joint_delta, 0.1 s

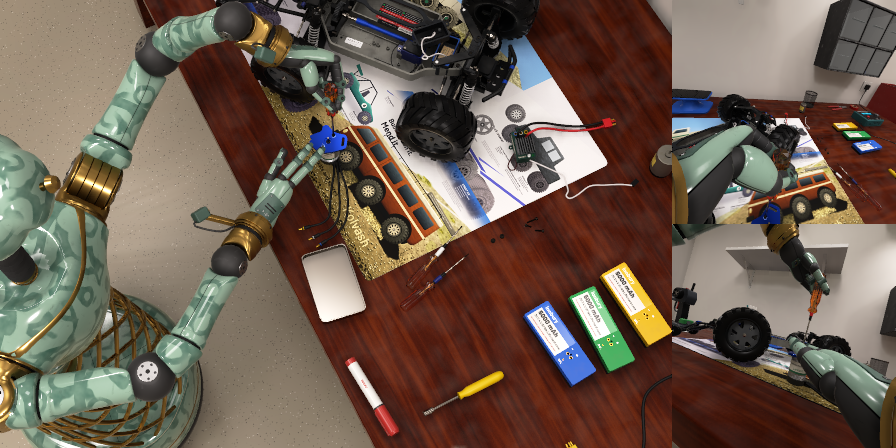R joints 88 -22 89 61 73 14 -130, 333 321 775, -22 69 -69, 59 66 48, 25, tips 46 87 63, 22 120 81, 3 130 84. L joints 155 78 73 83 -87 -82 76, 416 386 959, 55 -57 -61, -63 -76 14, 0, tips 13 -35 103, 14 -42 104, 6 -38 51. Torso joints 420. Camera 682 -334 2443, -13 34 -93, 95 31 -2

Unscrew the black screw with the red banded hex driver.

R501498499497509499493499t500500500i500500500m500499502 L482483502413586501365500t503477488i503517491m500501501
